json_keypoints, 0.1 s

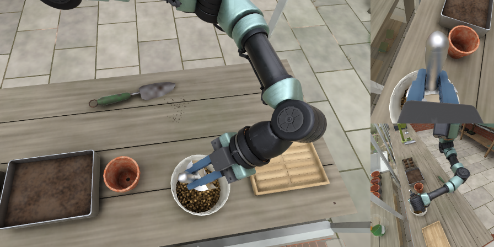R 464 -117 232, -39 -50 -77, -83 55 6, 17. Camera 504 -207 693, -25 36 -90, 80 60 2
{"arm": {"points": [509.8, -56.9, 324.4, 478.8, -127.2, 230.4, 448.2, -107.1, 232.6]}}

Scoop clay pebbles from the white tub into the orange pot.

{"arm": {"points": [499.1, -84.5, 328.9, 464.5, -136.0, 225.7, 448.2, -124.5, 227.3]}}
